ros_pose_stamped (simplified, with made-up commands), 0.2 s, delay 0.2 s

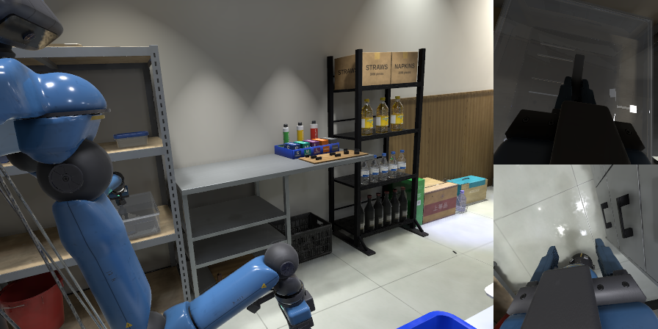R 430 -417 664, 16 -9 -98, -50 -87 0, 69. L 503 858 717, 23 62 -75, 94 -35 0, 18. Base. Camera -46 -781 1234, 67 71 -22, 72 -69 -7
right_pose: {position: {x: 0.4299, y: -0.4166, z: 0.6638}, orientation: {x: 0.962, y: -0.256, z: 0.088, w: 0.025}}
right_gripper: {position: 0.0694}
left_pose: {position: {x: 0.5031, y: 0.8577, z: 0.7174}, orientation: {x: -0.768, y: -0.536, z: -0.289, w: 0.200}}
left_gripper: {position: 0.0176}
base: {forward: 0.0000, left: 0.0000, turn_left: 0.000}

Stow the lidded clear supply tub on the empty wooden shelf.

right_pose: {position: {x: 0.4295, y: -0.4173, z: 0.6636}, orientation: {x: 0.962, y: -0.256, z: 0.088, w: 0.024}}
left_pose: {position: {x: 0.5030, y: 0.8571, z: 0.7104}, orientation: {x: -0.767, y: -0.535, z: -0.290, w: 0.201}}
left_gripper: {position: 0.0004}
base: {forward: -0.0002, left: 0.0000, turn_left: 0.000}
